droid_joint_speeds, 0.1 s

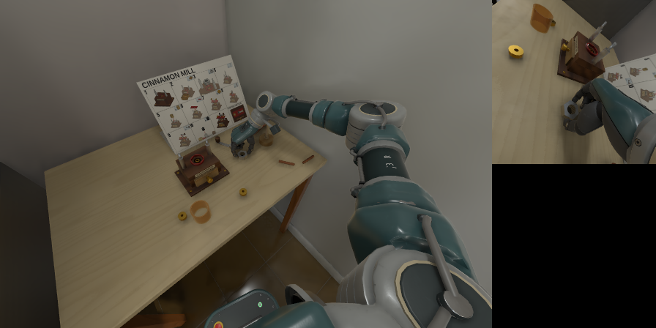R joints 82 49 -100 68 129 -62 -80, 592 -220 22, 0 0 -100, 10 100 0, 25, tips 15 18 125, 15 73 126, 6 44 75, -10 40 66, -21 39 60. Torso joints 684. Base. Camera 125 -35 560, 58 -25 -77, -40 -92 0

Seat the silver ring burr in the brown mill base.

[0.00, 0.00, 0.00, 0.00, 0.00, 0.00, 0.00, 0.81, 0.001, 0.018, 0.000, 0.000, -0.018, 0.000, 0.000, 0.000, 0.000, 0.000, 0.000, 0.000, 0.000, 0.000, 0.000, 0.000, 0.000, 0.000, 0.00]
